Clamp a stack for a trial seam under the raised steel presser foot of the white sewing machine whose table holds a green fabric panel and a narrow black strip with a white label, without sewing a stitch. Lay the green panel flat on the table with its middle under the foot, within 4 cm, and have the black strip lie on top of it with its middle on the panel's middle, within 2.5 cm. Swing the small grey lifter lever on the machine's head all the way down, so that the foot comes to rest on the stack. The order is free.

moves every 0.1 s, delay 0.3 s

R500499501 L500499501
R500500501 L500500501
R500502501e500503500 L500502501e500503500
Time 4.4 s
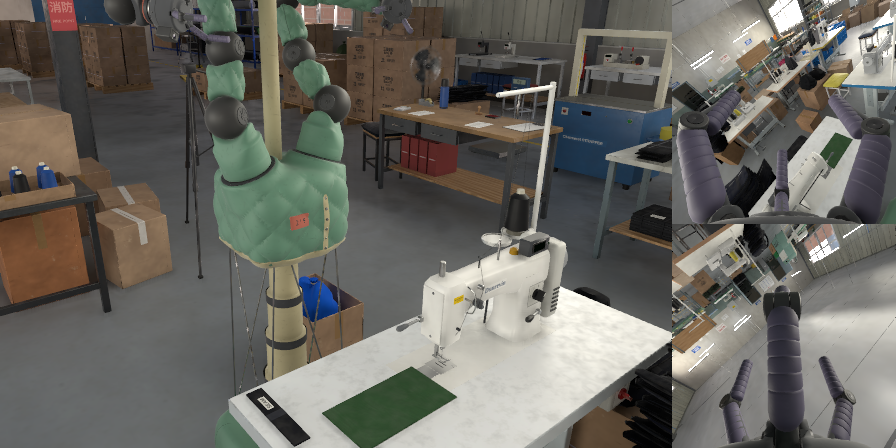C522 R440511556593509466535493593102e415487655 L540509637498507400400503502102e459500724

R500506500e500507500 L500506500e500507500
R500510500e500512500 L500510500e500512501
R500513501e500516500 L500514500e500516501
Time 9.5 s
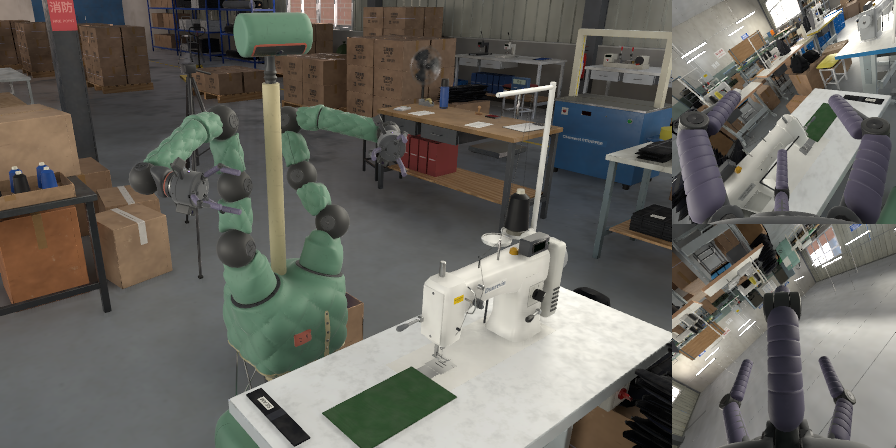C522 R440610556593509466535493593102e415587655 L540608637498507400400503502102e459599724

hold
R501504499499499502500
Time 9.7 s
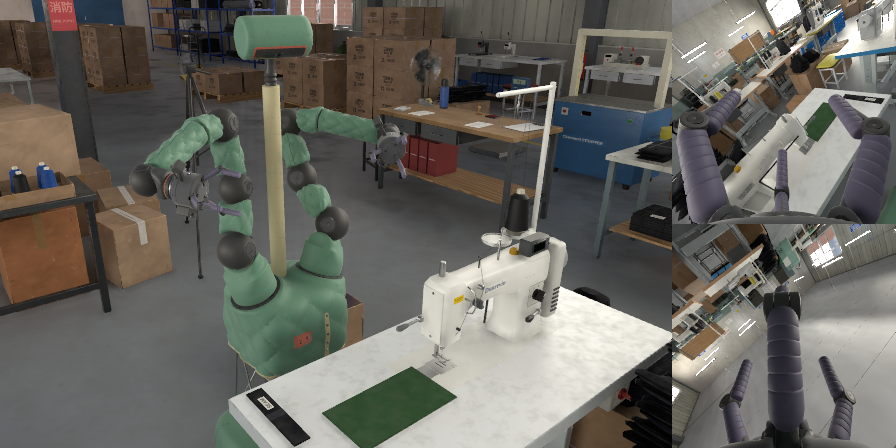C522 R440610556593509466535493593102e416587655 L540609637498507400400503502102e459600724

R502510498498498504500
R503520496496497508500
R503529495495496512496
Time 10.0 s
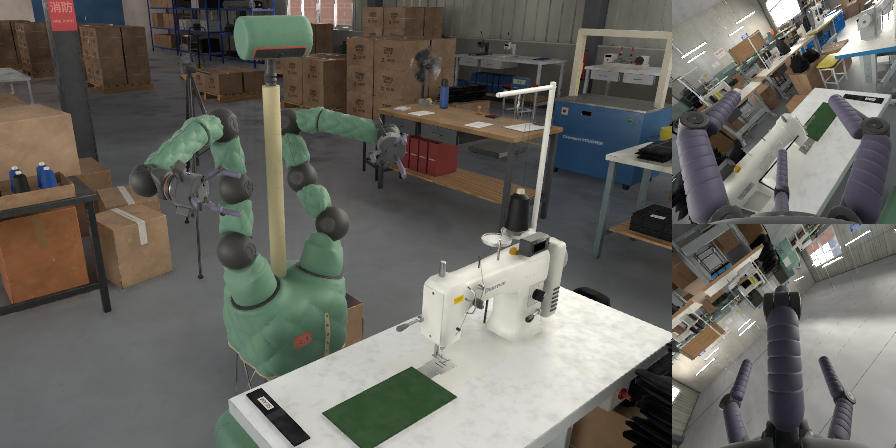C522 R440611556593509466535493593102e415587655 L540609637498507400400503502102e459599724

R504538493493494516500
R504544492492493519494
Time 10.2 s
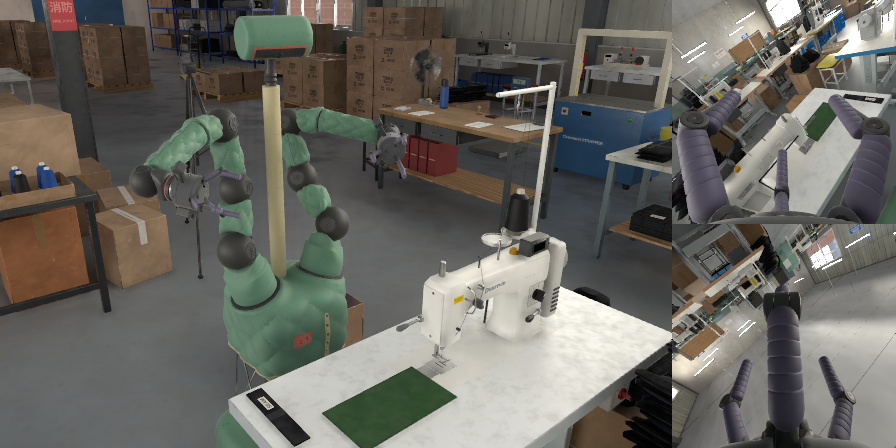C522 R440613555594511467534495594102e414587654 L540609637498507400400503502102e459599724

R505548491491492520500
R504550490491492521500
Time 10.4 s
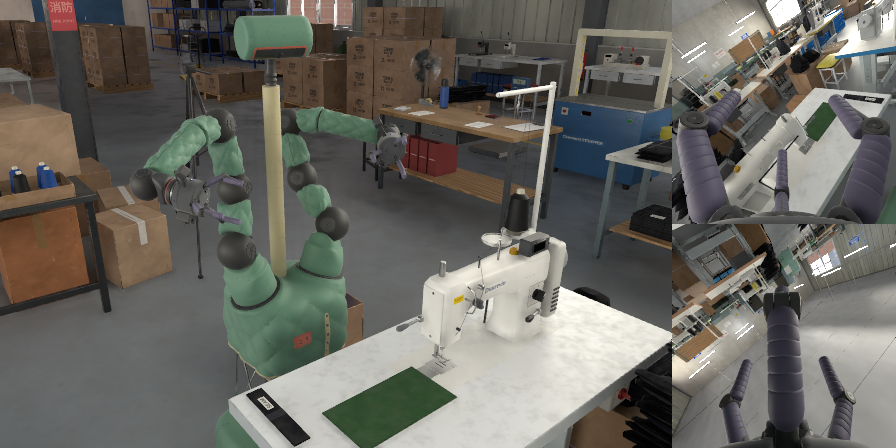C522 R441618554593516469532501595102e412587652 L540609637498507400400503502102e459599724

R504550491491492522500
R505550491491493522496
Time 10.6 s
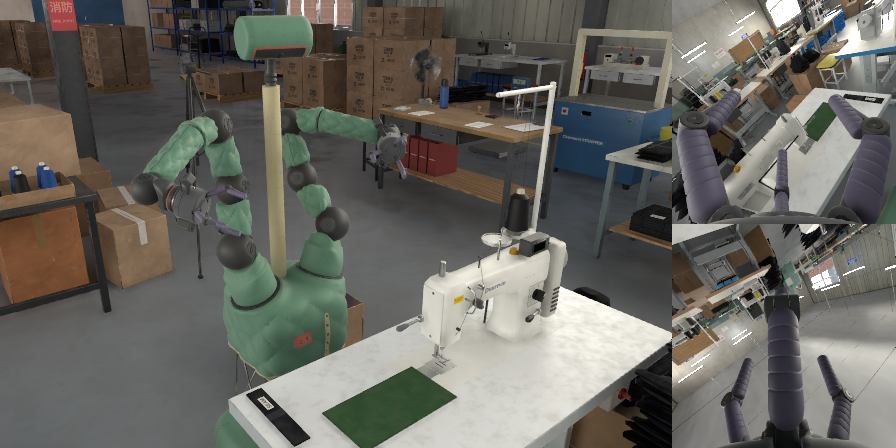C522 R441626553593525472527509596096e409587650 L540609637498507400400503502102e459599724

R505549491491493521500
R505550491491493521500
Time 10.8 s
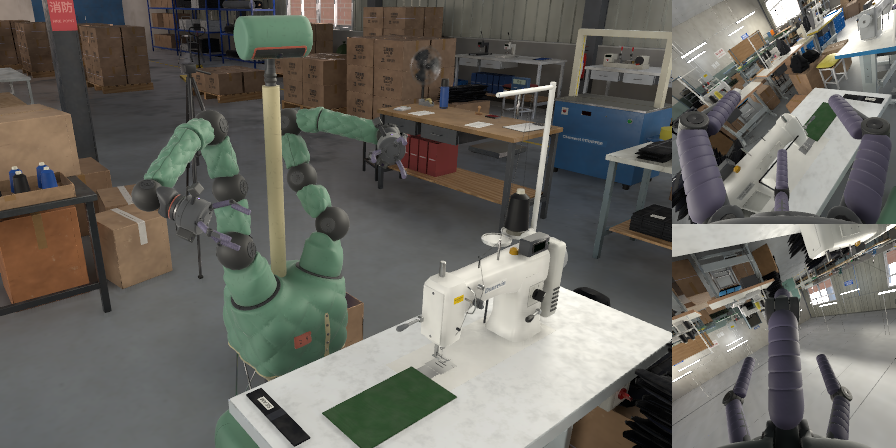C522 R442634551590535475521517596096e407587647 L540609637498507400400503502102e459599724

R504550490491492521500
R504549490491492521496
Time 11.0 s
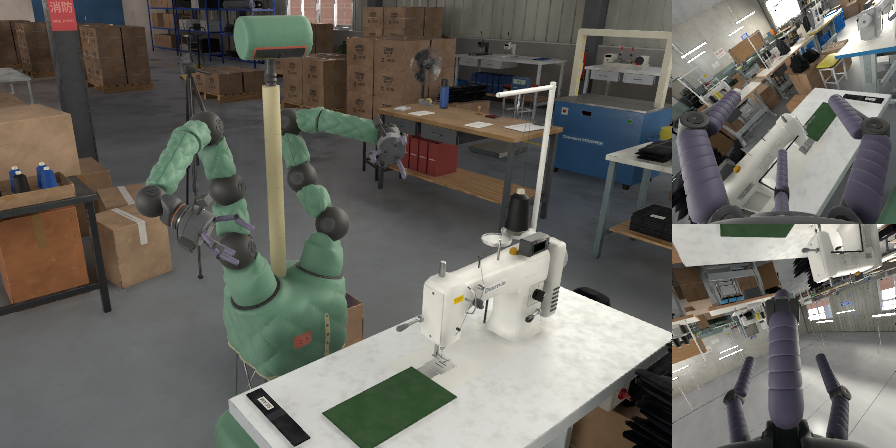C522 R443643549586545476514524596092e404588645 L540609637498507400400503502102e459599724

R503549490491492521500
R503549490490492522500
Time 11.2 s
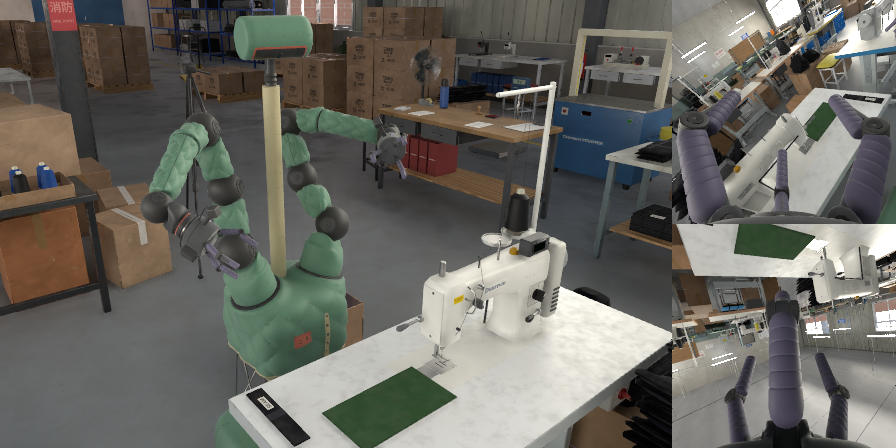C522 R444651548581554477506530595092e402588642 L540609637498507400400503502102e459599724

R503549490490493522500
R504549490490493521496
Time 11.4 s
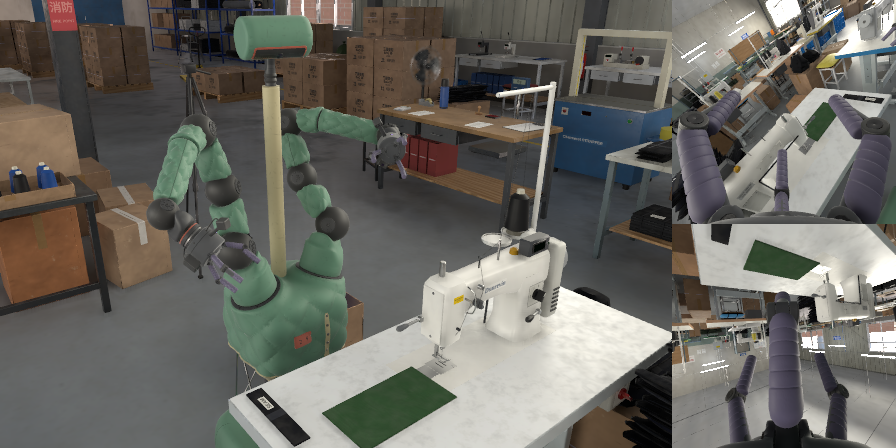C522 R444660546576562479498535594088e400589639 L540609637498507400400503502102e459599724

R504548490491493521500
R504549491491492521500
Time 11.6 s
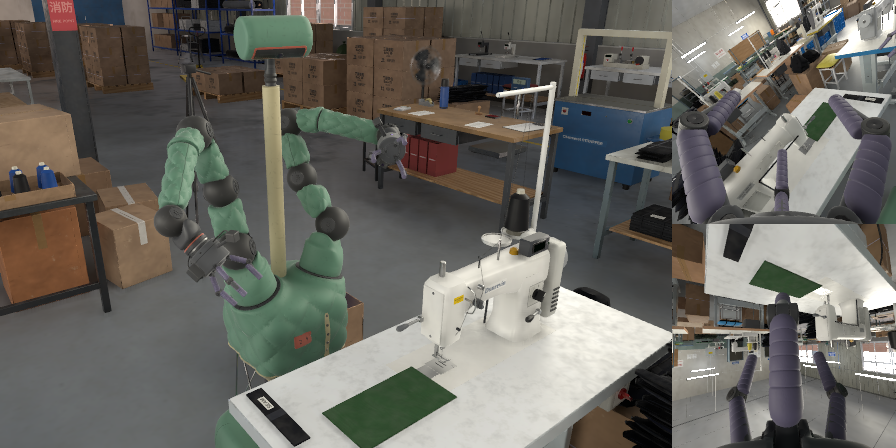C522 R445669544568570478489539591088e399590636 L540609637498507400400503502102e459599724

R503548490491492521500
R503548490490492521496
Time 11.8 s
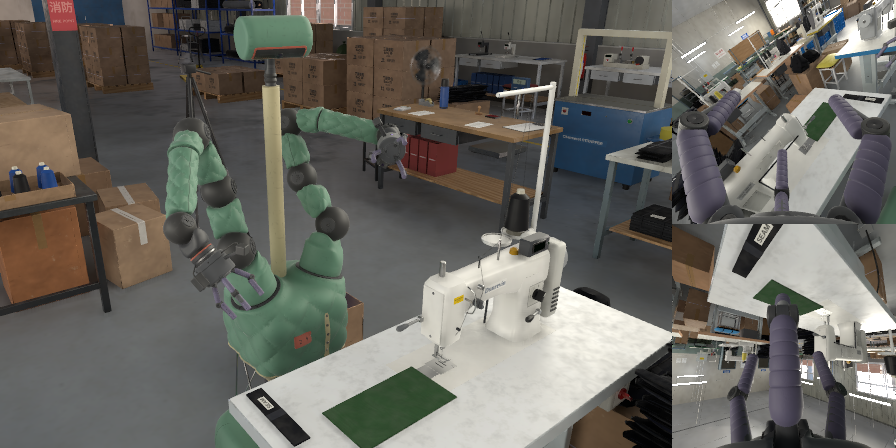C522 R446677542560576477480543588084e398590632 L540609637498507400400503502102e459599724

R503548490490493521500
R504548490491493520500
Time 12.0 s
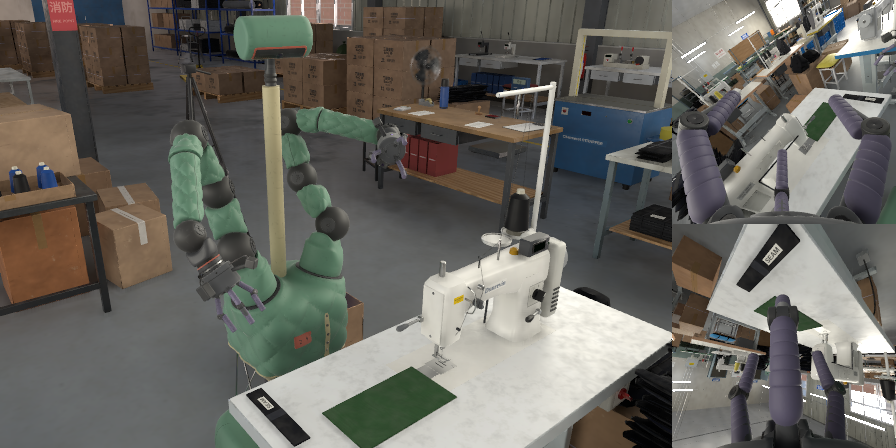C522 R446686541552582476470544585084e397591627 L540609637498507400400503502102e459599724

R505547489492494517500
R505547489494495513500
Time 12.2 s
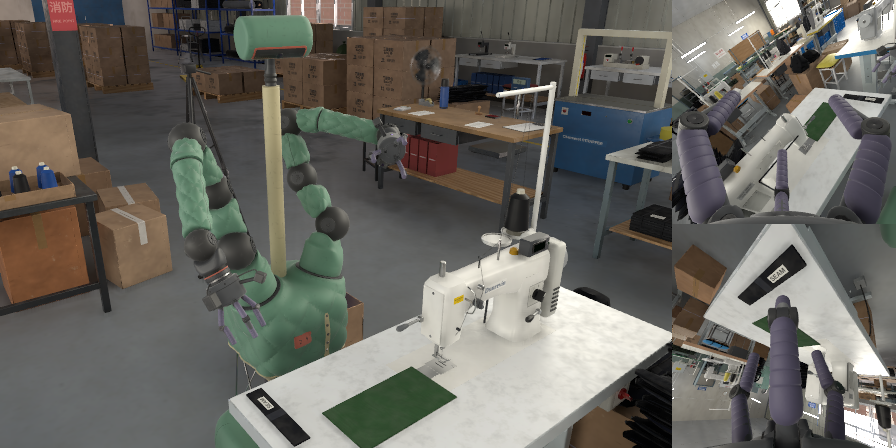C522 R447694539542587474461544581080e398592622 L540609637498507400400503502102e459599724

R505544490495497509500
R505539491
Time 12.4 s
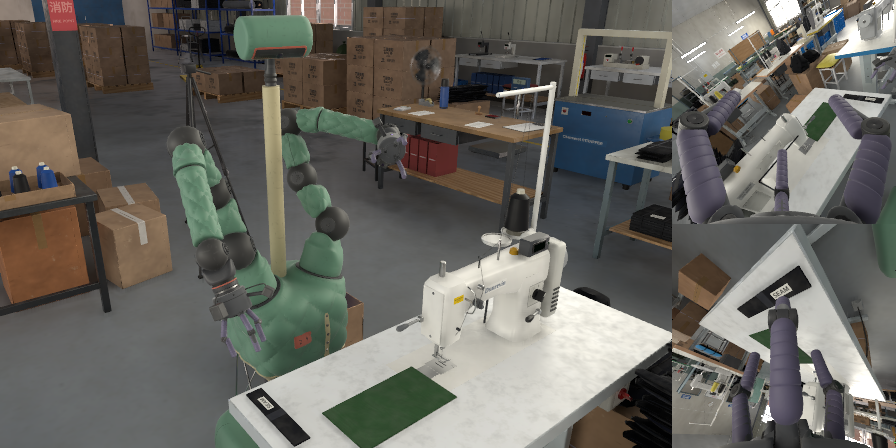C522 R447702537533590471452543577080e399594615 L540609637498507400400503502102e459599724

R504529493 L500499501
R502520495
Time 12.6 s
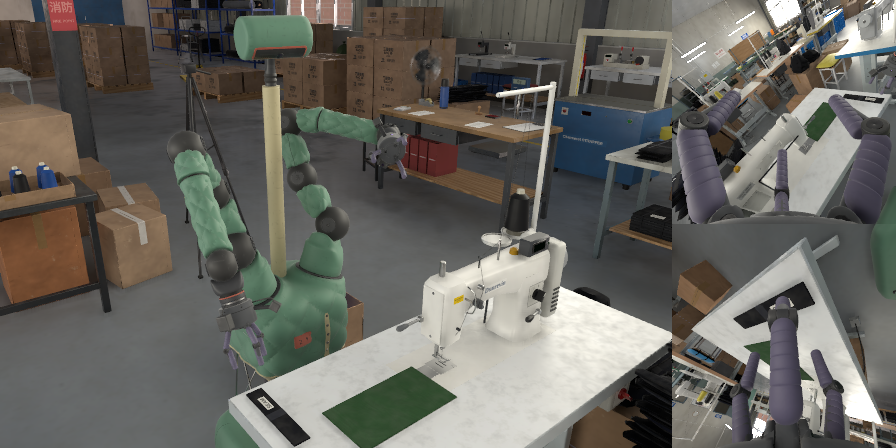C522 R448710535527591469447541574080e401596609 L540609637498507400400503502102e459599724

R500510498
hold
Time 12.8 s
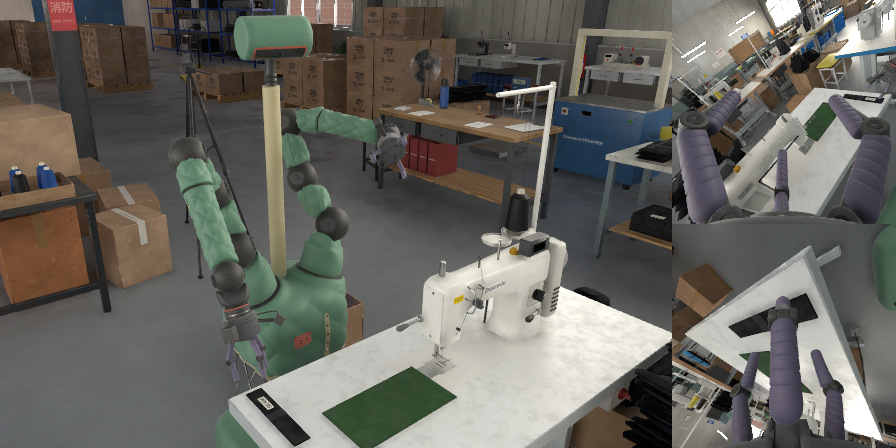C522 R449717533525591467445541573080e403599604 L540609637498507400400503502102e459599724

hold
hold
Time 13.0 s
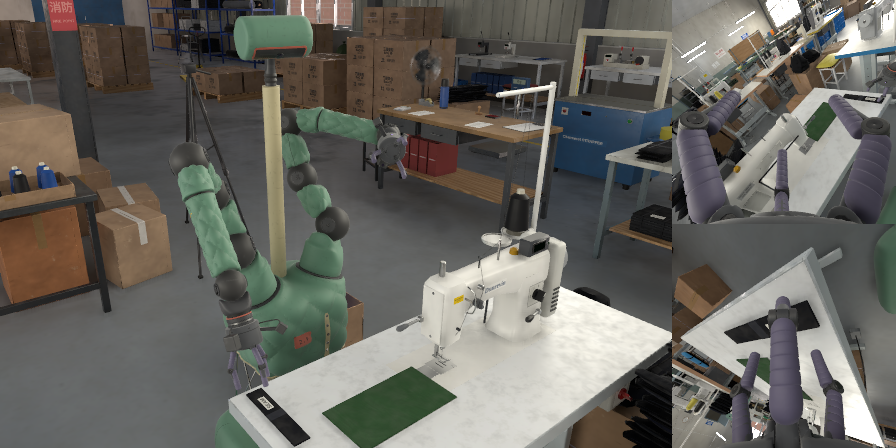C522 R450721532525591467445541573080e404601602 L541609637498507400400503502102e459599724

hold
hold
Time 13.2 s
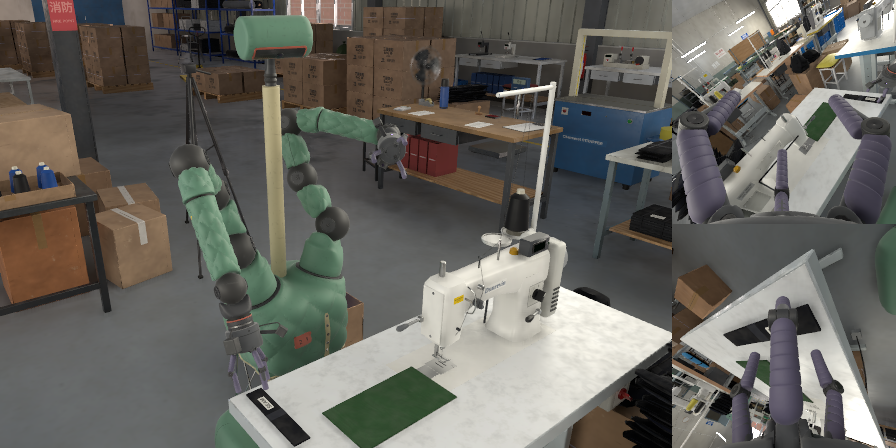C522 R450721532525591467445541573080e404601602 L541609637498507400400503502102e459599724

R500498501
R500497501
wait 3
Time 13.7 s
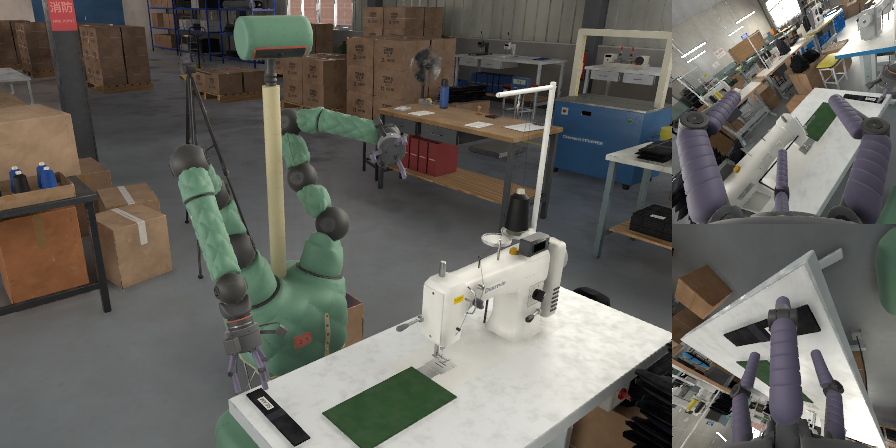C522 R449721532525591467446541573080e404601602 L541609637498507400400503502102e459599724

R501502501
R502507501
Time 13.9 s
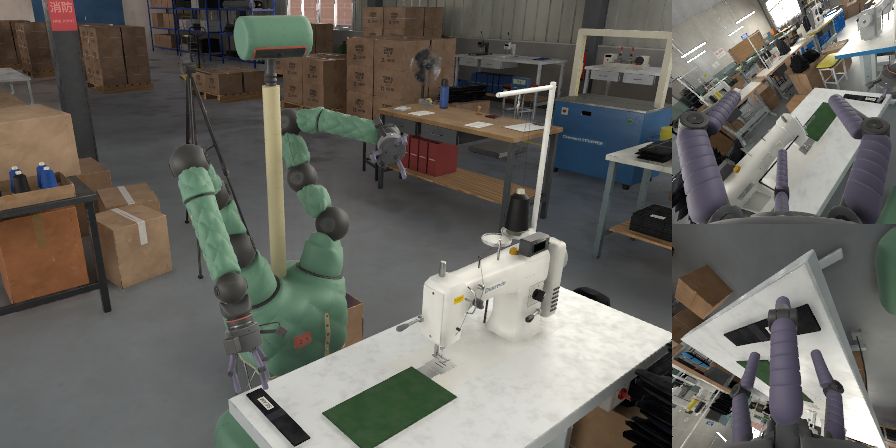C522 R449721532525591467445541573080e404601602 L541609637498507400400503502102e459599724

R503512501
R503515501
R502513501
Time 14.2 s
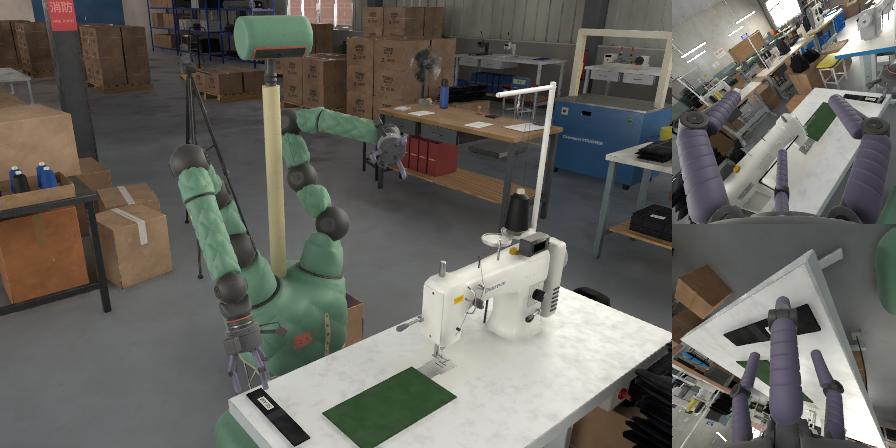C522 R450722532525591467445541573080e404601602 L541609637498507400400503502102e459599724

R501510501500500500460
R499505501500500500460
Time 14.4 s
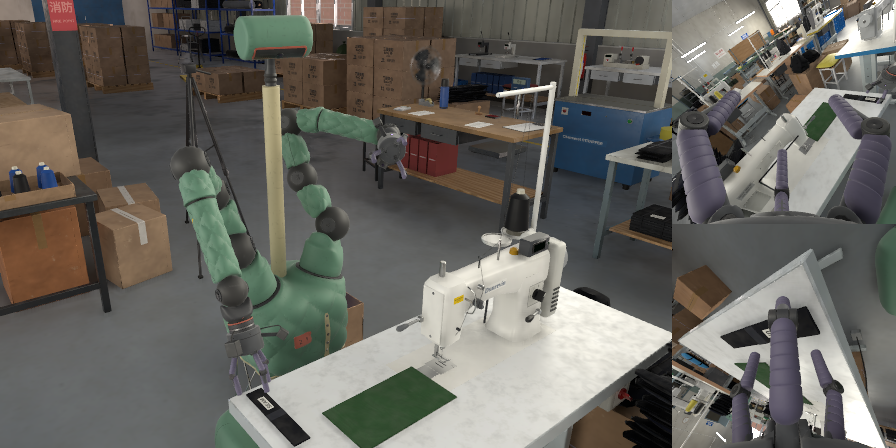C522 R450725532525591467445541573080e405603600 L541609637498507400400503502102e459599724

R499502502500500500460
R499500502
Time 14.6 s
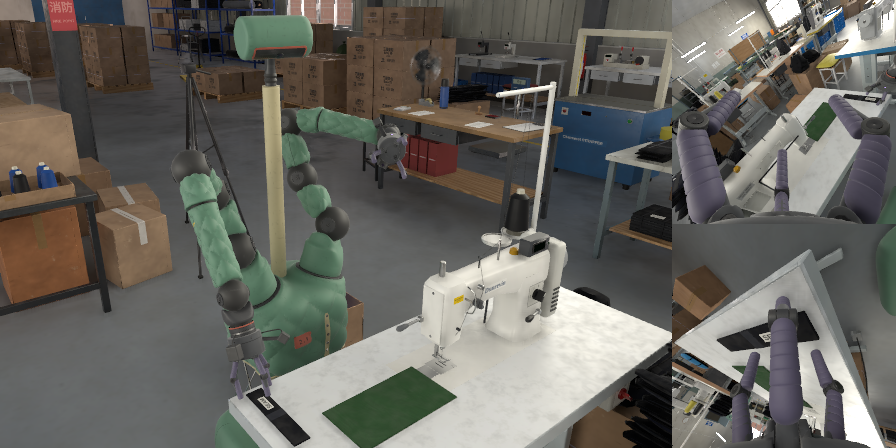C522 R451727532525591467445541573080e405604599 L541609637498507400400503502102e459599724

hold
R500500502500500500461
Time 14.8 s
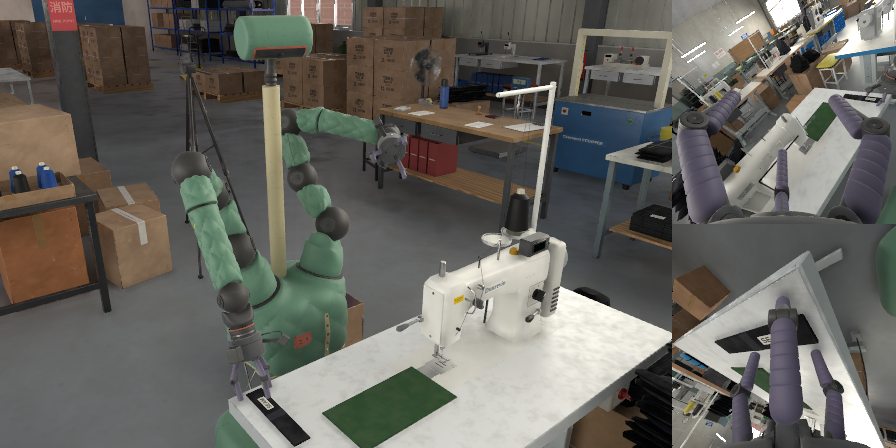C522 R450727532525591467445541573080e405604599 L541609637498507400400503502102e459599724

hold
hold
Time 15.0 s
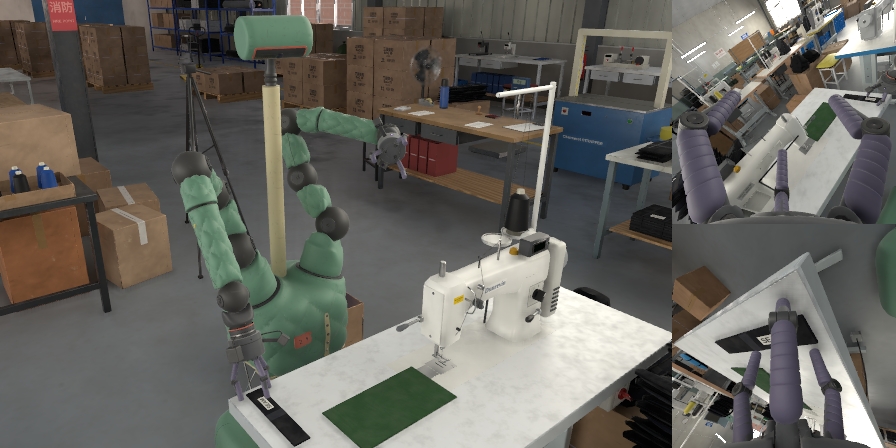C522 R450727532525591467445541573062e405604599 L540609637498507400400503502102e459599724

hold
R500497499
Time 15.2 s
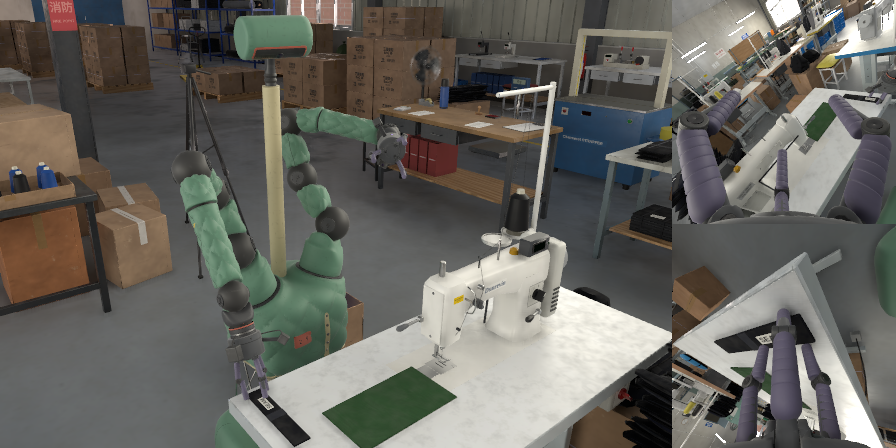C522 R450727533525591467445541573051e405604600 L540609637498507400400503502102e459599724

R500492500
R500484500
R500479501
R500480501
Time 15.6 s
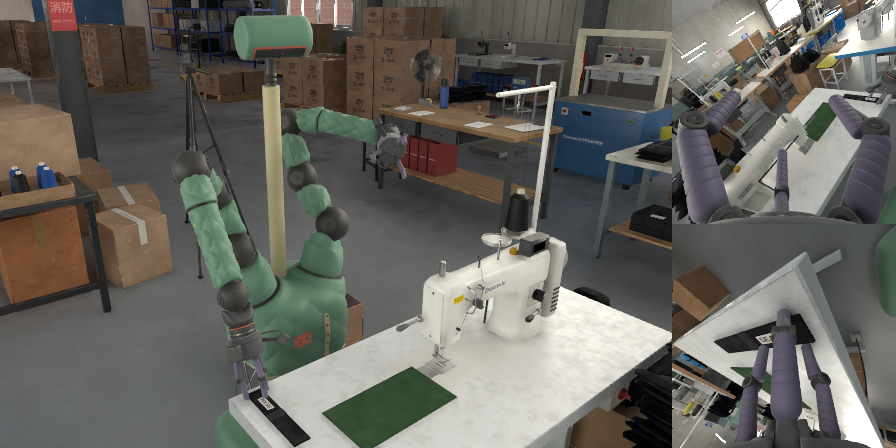C522 R450727533525591467445541573051e405604600 L541609637498507400400503502102e459599724

R500485500
R500491501
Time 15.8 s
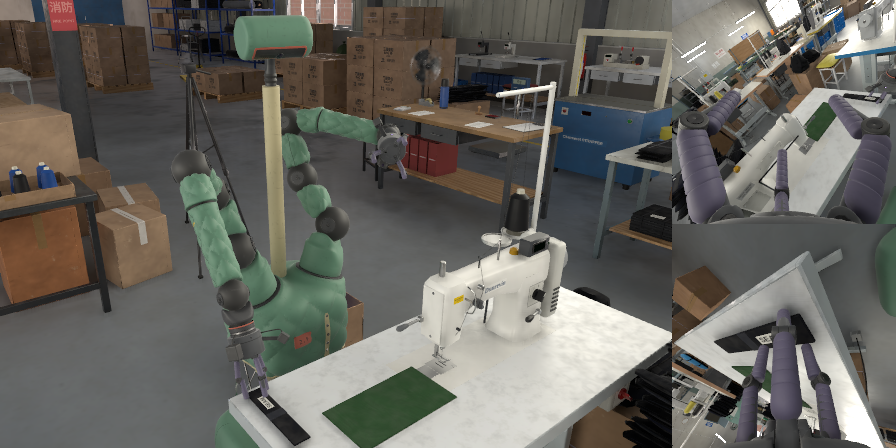C522 R450724533525591467445541573051e405602602 L541609637498507400400503502102e459599724

hold
hold
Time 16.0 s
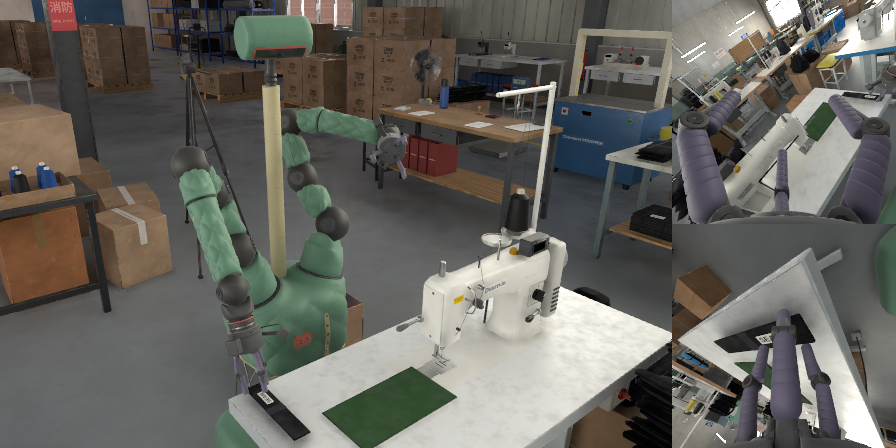C522 R450721532525591467445541573051e404601603 L541609637498507400400503502102e459599724

hold
hold
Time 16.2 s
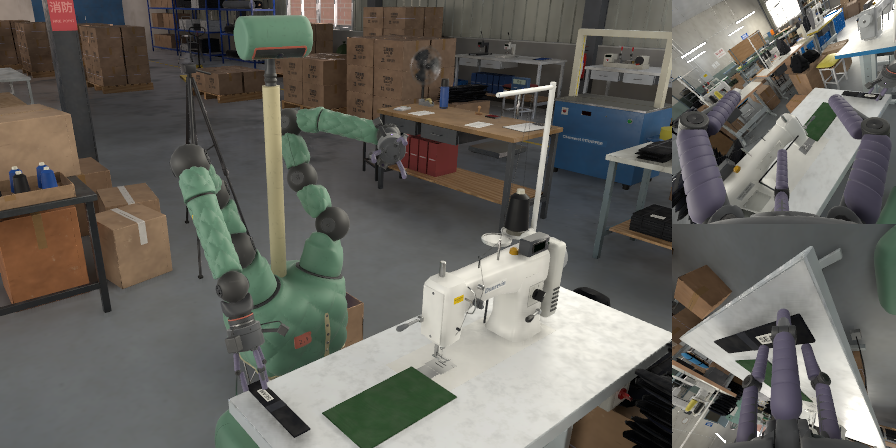C522 R450720533525591467445541573051e404601603 L541609637498507400400503502102e459599724

hold
hold
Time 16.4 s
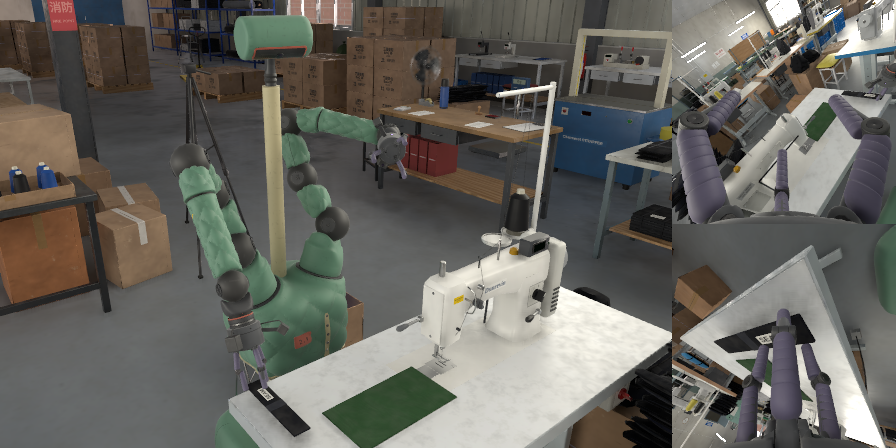C522 R450720533525591467445541573051e404601603 L541609637498507400400503502102e459599724

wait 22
R503498500500498500500
R506498499500495500500
R513498497500490500500
R519498495500486500500
R526498494500482500500
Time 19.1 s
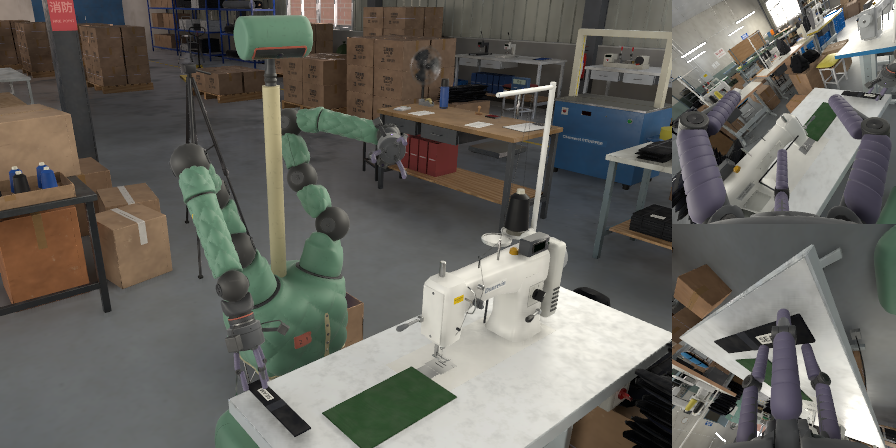C522 R451720532525591468444541572051e404600602 L540609637498507400400503502102e459599724

R530498493500479499500
R532498492499477499500
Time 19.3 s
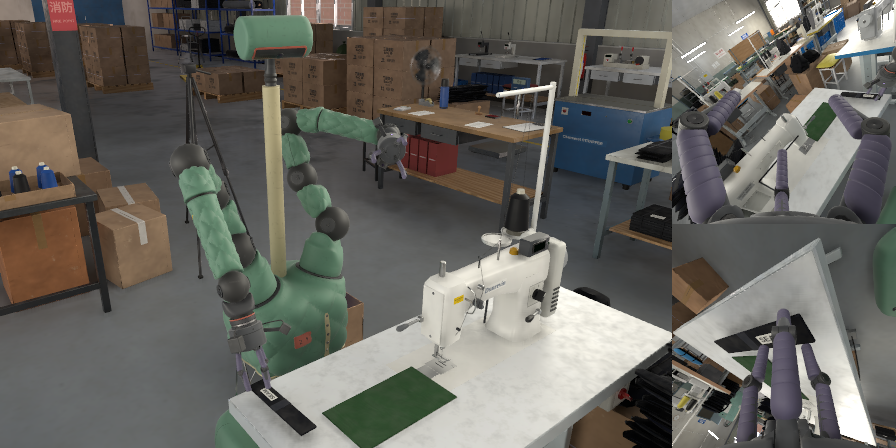C522 R454720531527591470439541568051e405600600 L540609637498507400400503502102e459599724

R533498492499476499500
R534497492499475499500
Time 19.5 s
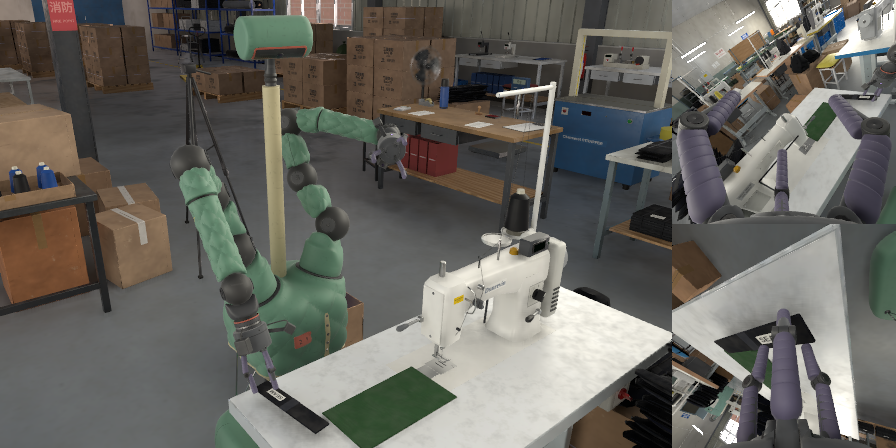C522 R458720530531591473431540560051e406600596 L541609637498507400400503502102e459599724

R534497493500475500500
R534497493500476500500
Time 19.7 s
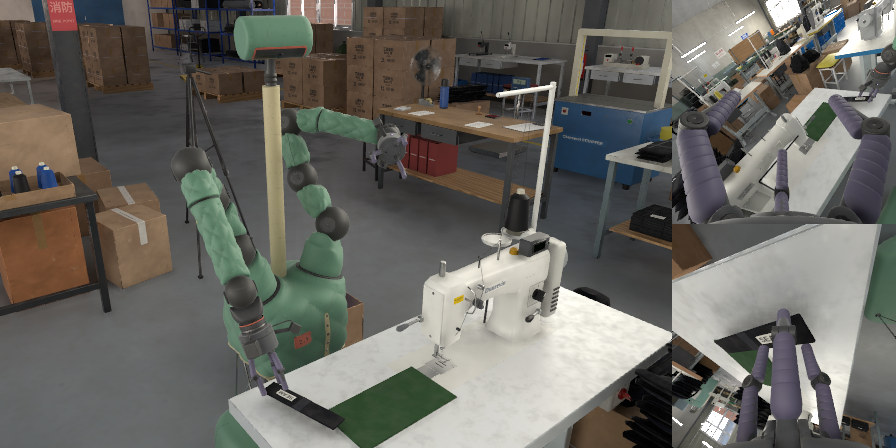C522 R464720529534591478424541550051e408601591 L541609637498507400400503502102e459599724

R533497492500476500500
R533498492500476499500
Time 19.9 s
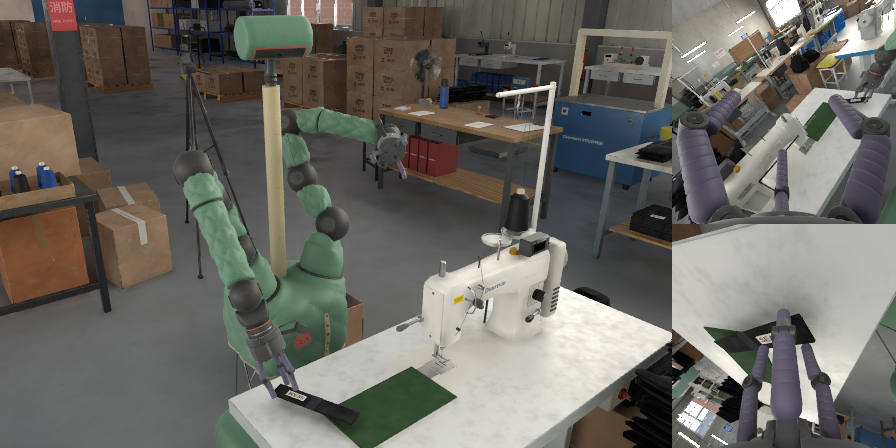C522 R471719527538591484416541535051e410602588 L541609637498507400400503502102e459599724

R532497492500476499500
R532497493500476499500
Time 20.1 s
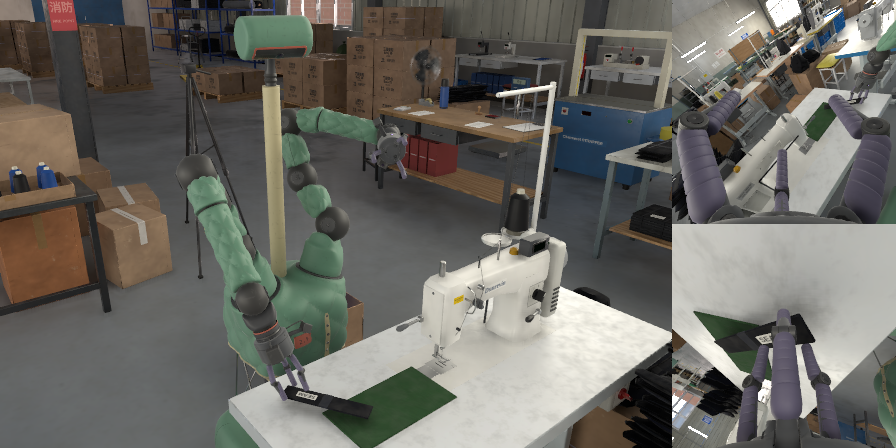C522 R475719526539591488413540527051e413604584 L541609637498507400400503502102e459599724

R532497493499476499500
R532498493499476499500
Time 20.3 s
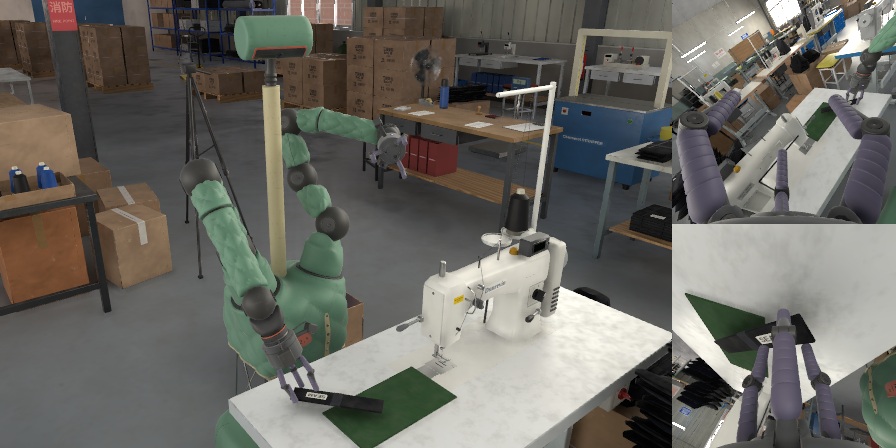C522 R482719524541591496409541511051e416606580 L541609637498507400400503502102e459599724

R532498492499476500500
R532498492500476500500
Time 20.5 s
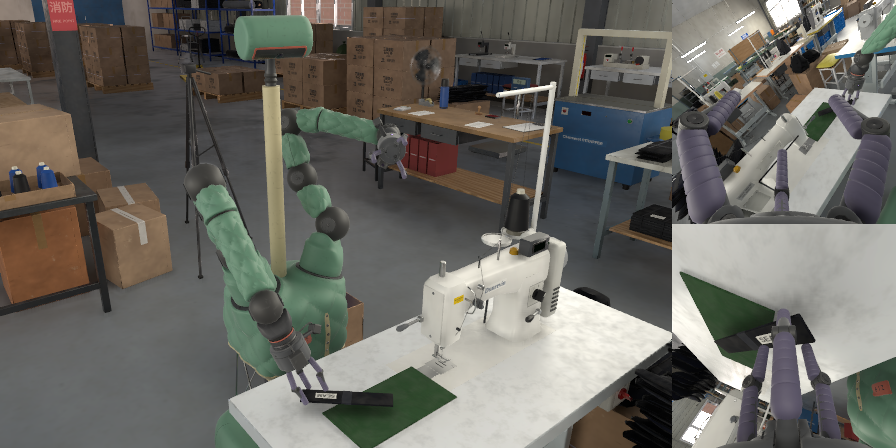C522 R486719523541591500409541501051e420608577 L541609637498507400400503502102e459599724

R532498492500476500500
R533499492500478499500
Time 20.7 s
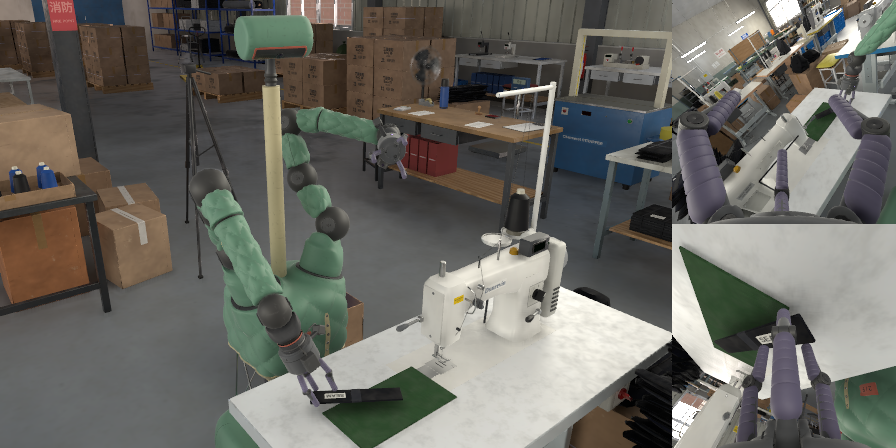C522 R492719521541591505410541488051e424611573 L541609637498507400400503502102e459599724

R533502492500481499500
R532504492500486500500
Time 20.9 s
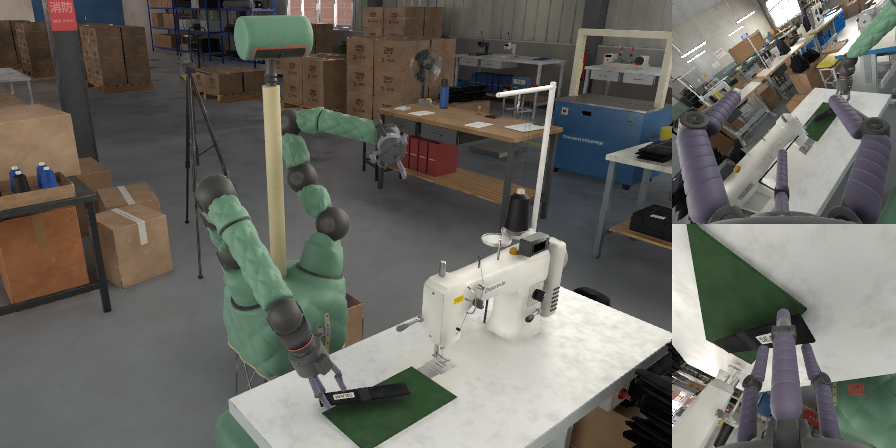C522 R497719520539591511412541476051e428614570 L541609637498507400400503502102e459600724

R529506493500491500500
R523506495
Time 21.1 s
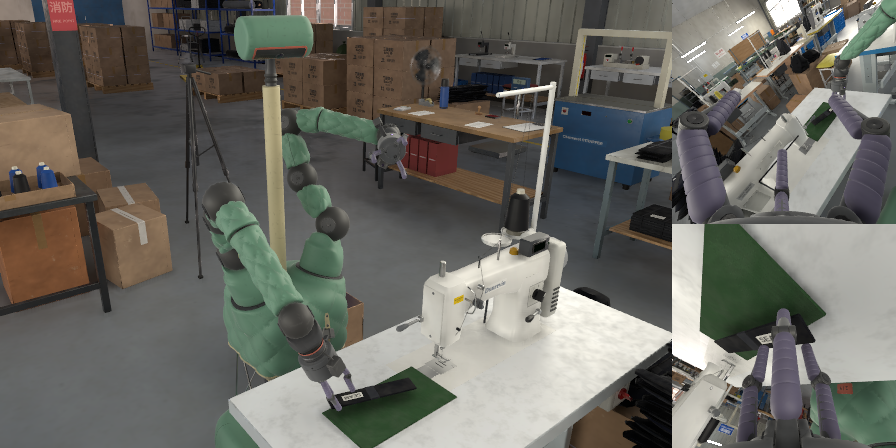C522 R503719518538591516416541465051e433617567 L541609637498507400400503502102e459600724

R516505496
R509502498
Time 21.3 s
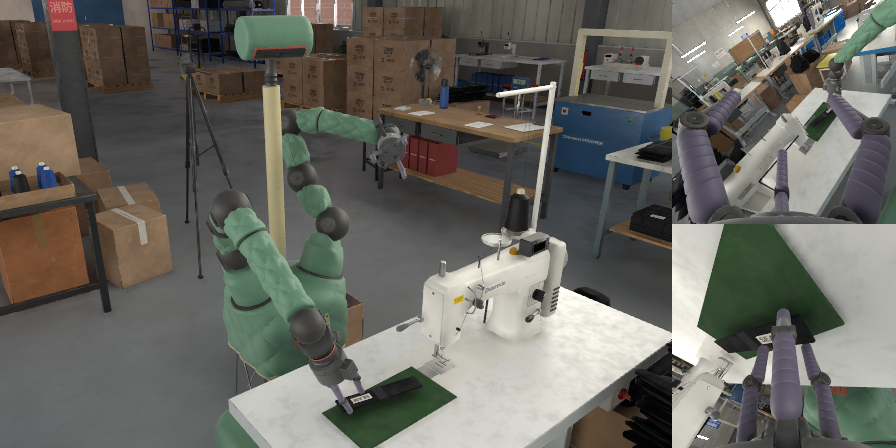C522 R508721517536591519418541460051e437621564 L541609637498507400400503502102e459600723

R504500499
hold
